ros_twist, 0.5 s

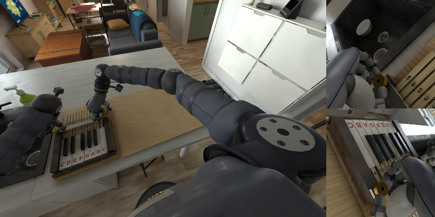R 571 15 986, 0 0 -100, -40 91 -1, 9, tips 17 30 106, 18 64 107, 7 44 65, -10 41 58, -21 41 52. L 608 227 986, -1 0 -100, -43 -90 0, 12, tips 18 -28 106, 17 -65 108, 7 -44 65, -10 -41 58, -21 -41 53. Base. Camera 114 -41 1497, 51 -34 -79, -55 -83 0

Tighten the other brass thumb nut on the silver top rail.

right_twist: {linear: {x: 0.000, y: -0.004, z: -0.001}, angular: {x: 0.00, y: 0.00, z: -1.51}}
right_gripper: {position: 0.000}
right_thumb: {thumb_x: 0.000, thumb_y: 0.000, thumb_z: 0.000}
right_index: {index_x: 0.000, index_y: 0.000, index_z: 0.000}
right_middle: {middle_x: 0.000, middle_y: 0.001, middle_z: -0.002}
right_ring: {ring_x: -0.002, ring_y: 0.002, ring_z: -0.002}
right_little: {little_x: 0.000, little_y: 0.001, little_z: -0.003}
left_twist: {linear: {x: 0.004, y: 0.003, z: 0.000}, angular: {x: 0.00, y: -0.01, z: -1.51}}
left_gripper: {position: 0.000}
left_thumb: {thumb_x: 0.001, thumb_y: -0.005, thumb_z: -0.003}
left_index: {index_x: 0.000, index_y: 0.007, index_z: -0.003}
left_middle: {middle_x: 0.000, middle_y: -0.001, middle_z: -0.004}
left_ring: {ring_x: -0.001, ring_y: -0.002, ring_z: -0.003}
left_little: {little_x: -0.001, little_y: -0.003, little_z: -0.004}
cmd_vel: {linear: {x: 0.000, y: 0.000}, angular: {z: 0.000}}
